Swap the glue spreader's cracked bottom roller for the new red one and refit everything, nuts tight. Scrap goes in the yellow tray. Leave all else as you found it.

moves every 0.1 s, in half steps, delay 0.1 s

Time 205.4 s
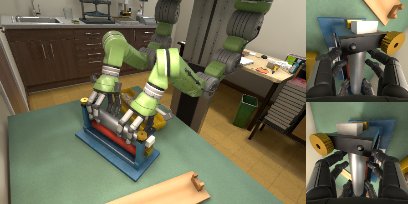C533 R465590363488590459553541574041t518472647i518529647m482530647r482471646e503562454 L493590343465591476447460426042t518528647i518471647m482471646r482529647e564569405

Rt500507498i500490498m500490498r500509498 Lt500494498i500510497m500510497r500490497
Rt500522491i500469487m500468487r500530488 Lt500479491i500531486m500532487r500469486
Rt500535481i500452471m500451471r500547472 Lt500466482i500548471m500549472r500452472
R502496502t500538478i500448466m500447466r500551467 L502494502t500463479i500551466m500552467r500449467
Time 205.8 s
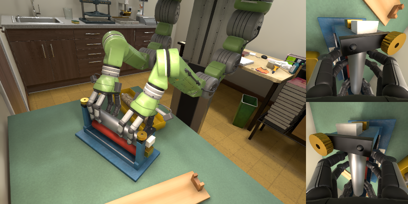C533 R465590363488590459553541574035t518476647i518526647m482527647r482474646e503562454 L493590343465591476447460426034t518524646i518474647m482473646r482526646e564569405

R502486504500500500500i500449467 L504486504t500464480i500551467r500450468
R504476508t500536480r500549469 L504476508t500465481
R502472510 L502472510r500451469
R496470512 L496468512
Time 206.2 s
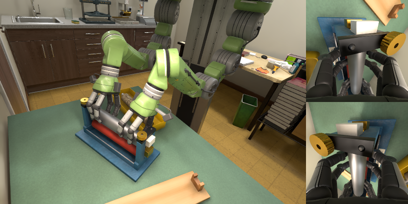C533 R465590363489591460553540575033t518477646i518526646m482527646r482475646e503562454 L493590343466591476447460425032t518523645i518475646m482473646r482525645e564569406

R488468516 L488468516496500502500
R475468519 L477468519
R459468525 L461468525
R443468529 L445468531
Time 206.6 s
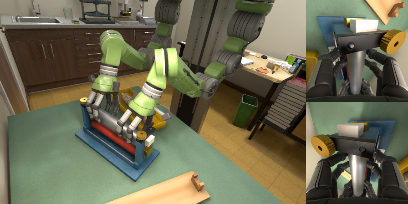C533 R464589363489591460553539575034t518477646i518526646m482527647r482476646e502562455 L491590344466591476447461425032t518522645i518474646m482473646r482524645e564569406

R435470530494502504500 L437468532
R437470530 L437468530494500504500
R441468528 L443468529
R445468525 L447468527
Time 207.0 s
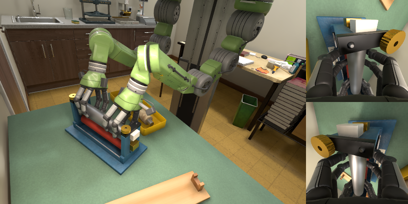C533 R451589369489591459553540574034t518477646i518526646m482528647r482476645e497562457 L479590349465591476446460426032t518522645i518474646m482473646r482524645e558566407

R447468523 L449468525
R451470523 L451468523
R459470521496502506500 L459468521
R470468517 L470468517496500504500
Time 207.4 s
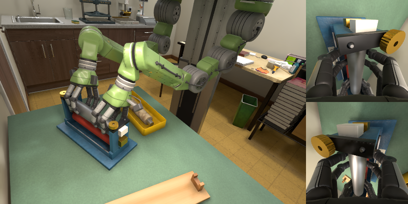C533 R443589372489591459553540574034t518477646i518527646m482528647r482476645e493560457 L470590352465591476446460426032t518522645i518474646m482473646r482524645e552563408

R486468506 L486468508
R498468494 L500468496
R510468482496500504500 L512468482
R519470472 L519468472
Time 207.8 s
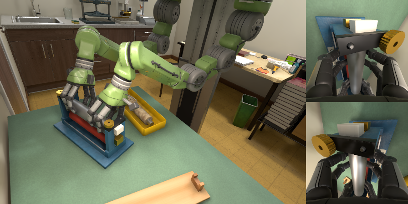C533 R440589372488590459553541574034t518478645i518527646m482529647r482477645e492560457 L467590352465590476446459426032t518522645i518474647m482472646r482524645e551562408

R521470469 L521470467494500504500
R521472469 L521472467
R521478473 L519478468
R517484480 L515486478
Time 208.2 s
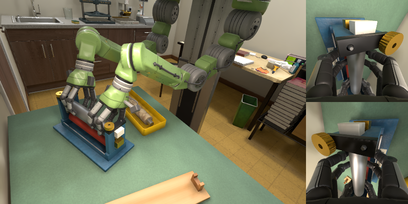C533 R441589368487590458553542574033t519479645i518528646m482529647r482477645e492559455 L469590349464590475446458427032t518522645i518473647m482472646r482523645e552562406

R510490488 L510492486
R508496492 L508496490
L508498490
R508496492
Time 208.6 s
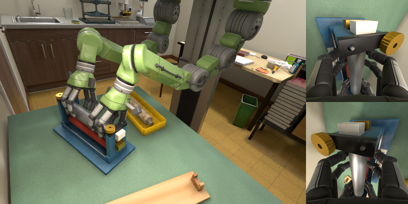C533 R442590366487590457553543574033t519479645i518528646m482529646r482477645e492559453 L470590347464590474447458427032t518522645i518474646m482472646r482524645e552561405

hold
hold
hold
hold
Rt500522491i500464485m500464485r500532486 L506496492t500478491i500535485m500535485r500467486
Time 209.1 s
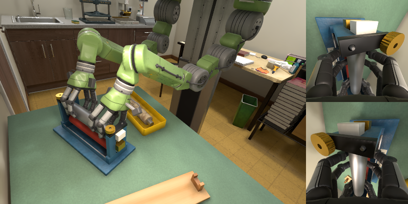C533 R442590366487590457553543574033t519479645i518528646m482529646r482477645e492559453 L470590346464590474447457427032t518522645i518474646m482472646r482524645e552561405

R508496494498502502500t500504499i500493499m500493499r500506499 Lt500496499i500507499m500507499r500494499
Rt500499500i500500501m500500501r500500501 Lt500501500i500500501m500500501r500501500
Rt500499500i500501500m500501500r500499500 Lt500502500i500499500m500499500
Rt500498500r500498500 Lt500502500r500502500
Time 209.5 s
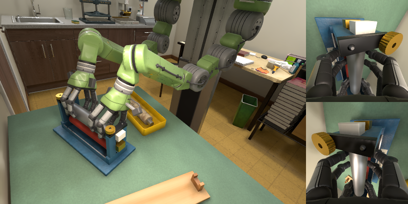C533 R443589366486589457553544573038t519477646i518531648m482532647r482476646e492559453 L470590346463589474447457427037t518523645i518471647m482469648r482525646e552561405

R506494500t500498499i500500499m500500499r500498499 L506496498t500502500i500500499m500500499r500502500
R506480510t500491500i500505499m500504499r500492500 L512480504t500508500i500496499m500496499r500508500
R507460520t500488501i500509499m500509499r500488501 L520462513t500512501i500492499m500492499r500511501
R511434534t500490501i500508499 L529434523i500492499m500492499r500510501
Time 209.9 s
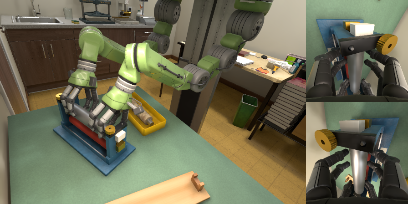C533 R443587366486589457553544573048t519471645i518535647m482535647r482471645e493559454 L471587346463589473447456427047t518529646i518466647m482466647r482530646e552561405

R515414546502498500500t500494501i500503500m500503500 L535416533t500506501i500495500m500497500
R515404552i500499500m500498500r500497500 L537404537500498498500i500499500m500501500
R513406552 L537406537i500501500
R509426540 L529426531
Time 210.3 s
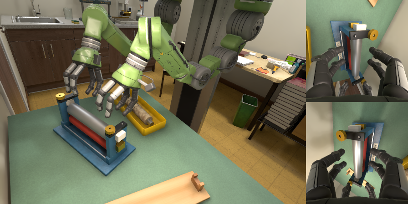C533 R446569376486589457552544573061t519463646i518539646m482539646r482463646e493555456 L478569352463589472448456427061t518537647i518461646m482461646r482537647e553559406

R507452526 L519452521
R504476512 L510478510
R502492504
hold
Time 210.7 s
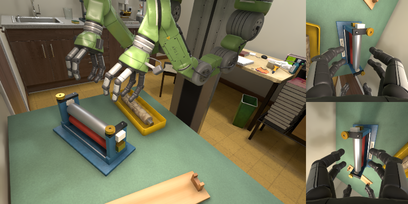C533 R447560381486589457552544573060t519463647i518539646m482538646r482462646e493550458 L482561356464589473448456427060t518537647i518461646m482462646r482537647e553555407

hold
hold
hold
R504498502 L504498502
R504498502 L504496502
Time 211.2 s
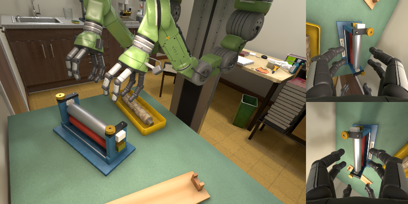C533 R447560381486589457552543573060t519463647i518539646m482538646r482462646e493550458 L482561356464589473448457427060t518537647i518461646m482462646r482537647e553555407

hold
L504498502
hold
hold
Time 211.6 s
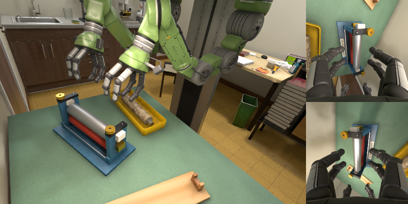C533 R447560381486589457552543574060t519463647i518539646m482538646r482462646e493550458 L482561356464589473448457427060t518537647i518461646m482462646r482537647e553555407

hold
hold
L502498500
hold
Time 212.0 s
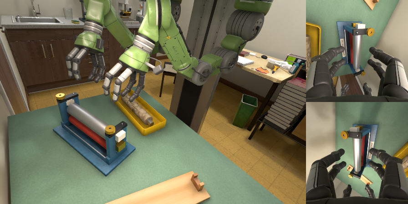C533 R447560381486589457552543574060t519463647i518539646m482538646r482462646e493550458 L482561356464589473448457427060t518537647i518461646m482462646r482537647e553555407

hold
hold
hold
hold
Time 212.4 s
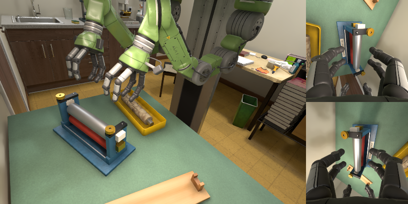C533 R447560381486589457552543574060t519463647i518539646m482538646r482462646e493550458 L482561356464589473448457427060t518537647i518461646m482462646r482537647e553555407

done
